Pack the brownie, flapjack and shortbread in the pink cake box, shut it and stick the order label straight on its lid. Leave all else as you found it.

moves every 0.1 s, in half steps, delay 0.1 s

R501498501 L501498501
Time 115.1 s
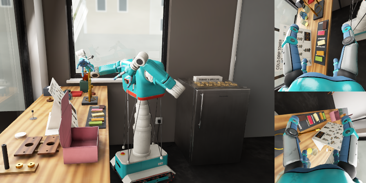C514 R394571710537552423418479447126t500427623i572500623m500572623r428500623e395590801 L477569618446563556570497571126t500573623i573500623m500427623r427500623e561582596

R501494501 L501494501
R501484501e501488499 L501484501e489504497
R503472500e504476498 L503472500e480500498
R503462500e506466500 L503464500e482488499
R501454501e506458500 L501456501e484476499
R501446501e504450498 L501446501e483468498
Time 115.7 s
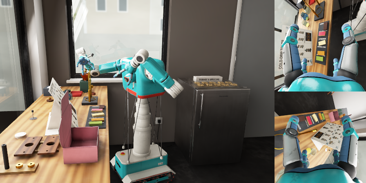C514 R394566710537552423418479447126t500427623i572500623m500572623r428500623e395585801 L477564618446563556570497571126t500573623i573500623m500427623r427500623e557581595

R501440501e503446497 L501440501e483462498
R503444500e503450497 L501444501e487462499
R501452501e504456498 L501452501e492464500
R501456501e503458500 L503456500e493466502
R501458501e503460500 L503458500e493468502
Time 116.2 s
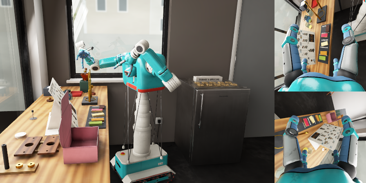C514 R394552710537552423418479447126t500427623i572500623m500572623r428500623e396571800 L477550619446563556570497571126t500573623i573500623m500427623r427500623e553570595

R501458499e504460498 L500458500e493468502
R500456500e504458498 L500456500e493464502
R501452501e503454500 L501452501e492462500
R501454501e503458500 L501454501e493464502
R501456501e503458500 L501456501e493464502
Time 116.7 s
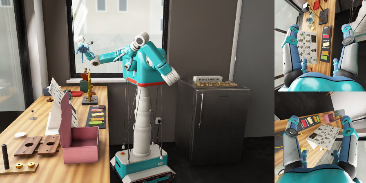C514 R394539710537552423418479447126t500427623i572500623m500572623r428500623e397557800 L477538619446563556570497571126t500573623i573500623m500427623r427500623e551559595

R503456500e503458500 L500454500e493464502
R503454500e501456499 L501452501e492462500
R500456500e501460499 L501456501e493466502
R500458500e501460499 L503458500e493468502
R501460501e503464500 L501462501e493470502
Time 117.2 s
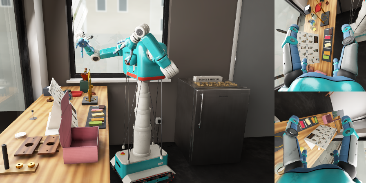C514 R394529710537552423418479447126t500427623i572500623m500572623r428500623e398548799 L477527619446563556570497571126t500573623i573500623m500427623r427500623e549551595

R501466501e504468501 L500466500e493474504
R501478501e504478501 L500478500e493484504
L501488501e493496502
hold
hold
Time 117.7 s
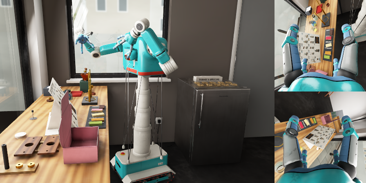C514 R394522710537552423418479447126t500427623i572500623m500572623r428500623e399541800 L477521618446563556570497571126t500573623i573500623m500427623r427500623e547545596

R501492501
L503496500
hold
B499500504
B498500511
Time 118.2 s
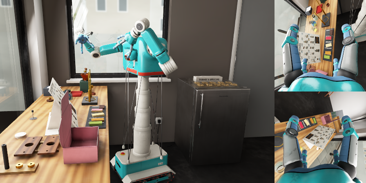C514 R394522710537552423418479447126t500427623i572500623m500572623r428500623e399541799 L477521618446563555570497571126t500573623i573500623m500427623r427500623e547545596

B497500521
R506496500 B495500531
B493501539
L504498501 B491502547
R501496499 L503498500 B490504555
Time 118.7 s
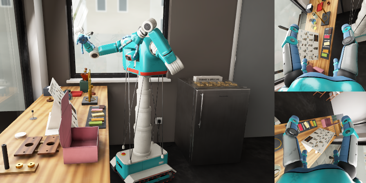C514 R398522703543552426422479441126t500427623i572500623m500572623r428500623e396541792 L488520618441563551564497577126t500573623i573500623m500427623r427500623e560545601

B489505563
B489506572
R500498500 B487507581
R501498499 L503496500 B487509588
B486510597
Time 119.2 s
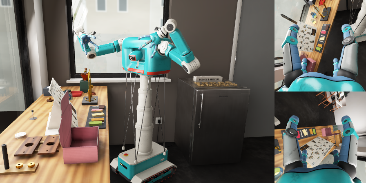C514 R413522684557552437437479425126t500427623i572500623m500572623r428500623e391541769 L519521621432563538546497589126t500573623i573500623m500427623r427500623e596546622

L503498500 B487512604
B487514606
R501498499500498500500 B487515608
B487517608
B487519608
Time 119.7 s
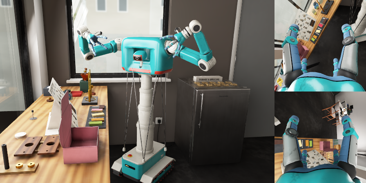C514 R434522665572552454458479412126t500427623i572500623m500572623r428500623e391541743 L553521631425563519522497598126t500573623i573500623m500427623r427500623e624546649

B487521605
B486523600
B487525598
B488527594
B489529585
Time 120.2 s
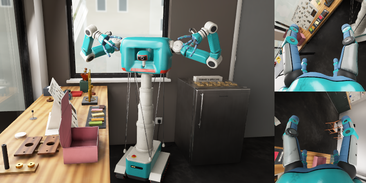C514 R462522650582552476485479403126t500427623i572500623m500572623r428500623e398541713 L585520651422563497494498600126t500573623i573500623m500427623r427500623e649546688

R499498499 B489531573
B490533565
B491535556
R500498500 L501498496 B492537545
R497498500500502500500 B493538533
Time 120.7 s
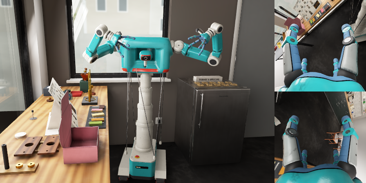C514 R485522643585552495507479403126t500427623i572500623m500572623r428500623e410541689 L606521671425563480472497596126t500573623i573500623m500427623r427500623e660546723

B495539521
L499498501
hold
L499498499
L497496503
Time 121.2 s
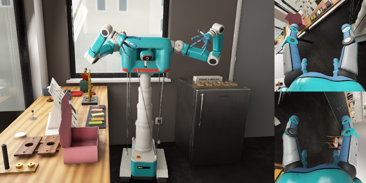C514 R492522640585552500512479403126t500427623i572500623m500572623r428500623e413541684 L610521676426563475466497594126t500573623i573500623m500427623r427500623e661545729

R499496507
hold
hold
hold
B501500500
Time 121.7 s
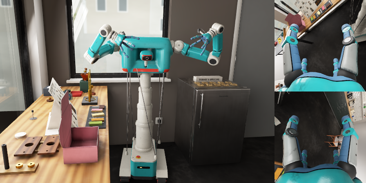C514 R490522641586552498511479403126t500427623i572500623m500572623r428500623e412541686 L609520675426563476467497595126t500573623i573500623m500427623r427500623e660545727

B504500501
B506500508
B510501511
B517502500
B523502498
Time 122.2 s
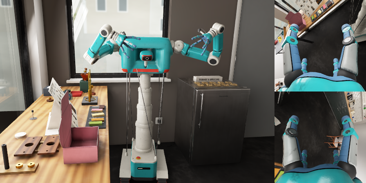C514 R492522636586552500513479403126t500427623i572500623m500572623r428500623e413541679 L610520672427563474465498594126t500573623i573500623m500427623r427500623e661545726

B529502499
B535502501
B541502501
B545503502
B550503504
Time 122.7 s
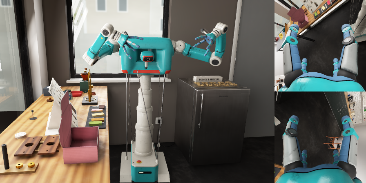C514 R497522619585552504517479404126t500427623i572500623m500572623r428500623e416541657 L613520659428563471461498592126t500573623i573500623m500427623r427500623e661545715

B554503504
B557503504
B561503506
B565503506
B567503507
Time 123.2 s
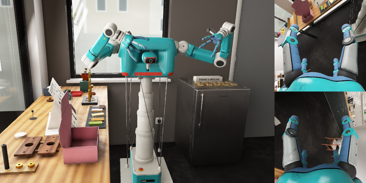C514 R507522584585552510524479405126t500427623i572500623m500572623r428500623e424541612 L620520633430563466455498589126t500573623i573500623m500427623r427500623e665545689

B569503509
B571503509
B573504509
B574504510
B575504509
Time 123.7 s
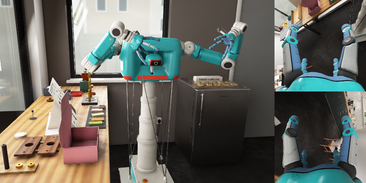C514 R520522549584552516531479407126t500427623i572500623m500572623r428500623e434541576 L629520606433563461448497586126t500573623i573500623m500427623r427500623e669545668

B575504508
B575504508
B574504508
B573504507
B572504507
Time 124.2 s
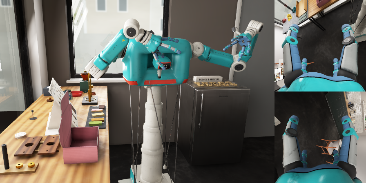C514 R538522509582552523539479410126t500427623i572500623m500572623r428500623e450541529 L642521576436563456441497581126t500573623i573500623m500427623r427500623e676545641

B570504507
B568504506
B566504504
B562504503
B559504503
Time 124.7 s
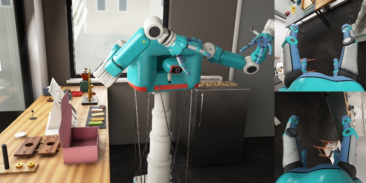C514 R560522471580552530546479414126t500427623i572500623m500572623r428500623e473541480 L658521546440563450435497576126t500573623i573500623m500427623r427500623e687545613

B555505501
B551505499
B547505496
B543505493
B538505493
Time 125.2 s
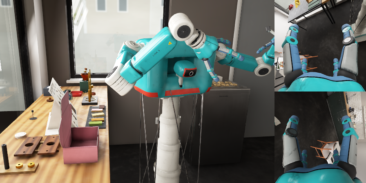C514 R575522449578552535551479417126t500427623i572500623m500572623r428500623e486541455 L669521529443563447430497572126t500573623i573500623m500427623r427500623e693545599

B533505491
B528505489
B523505487
B518505487
B512505488
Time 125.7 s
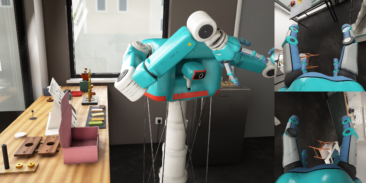C514 R585522434577552537554479418126t500427623i572500623m500572623r428500623e496541439 L676521518445563445428497570126t500573623i573500623m500427623r427500623e699545588

hold
B502505490
B502504491
B502504488
B502503481
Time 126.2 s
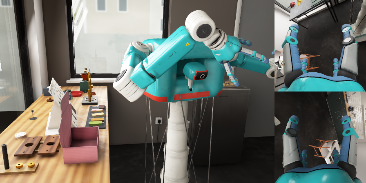C514 R583522432578552535551479417126t500427623i572500623m500572623r428500623e494541438 L677520512443563447430498572126t500573623i573500623m500427623r427500623e701545582

B502503475
R496496504 B503502469
B503501464
L500498497 B503500458
B504499452
